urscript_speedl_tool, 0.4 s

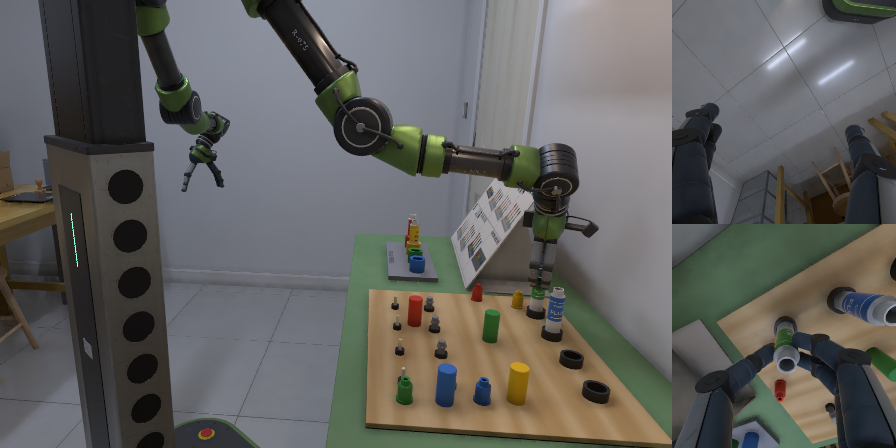R 417 342 886, 0 100 0, -46 0 -89, 16, tips 0 -17 145, 12 17 147, -12 17 146. L -490 334 1743, 0 100 0, -70 0 -71, 126, tips 0 75 145, 12 -74 147, -12 -74 147. Base. Camera 433, 1 26 97, 100 -2 0

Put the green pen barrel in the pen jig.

speedl(in_tool([-0.126, -0.022, -0.126, 0.00, 0.00, 0.00]), a=5) # right
rq_move(252) # right
set_thumb([0.000, 0.000, 0.000]) # right
set_index([0.000, 0.000, 0.000]) # right
set_middle([0.000, 0.000, 0.000]) # right
speedl(in_tool([0.001, 0.000, -0.001, 0.00, 0.00, 0.00]), a=5) # left
rq_move(0) # left
set_thumb([0.000, 0.000, 0.000]) # left
set_index([0.000, 0.000, 0.000]) # left
set_middle([0.000, 0.000, 0.000]) # left
set_base([0.000, 0.000, 0.000])
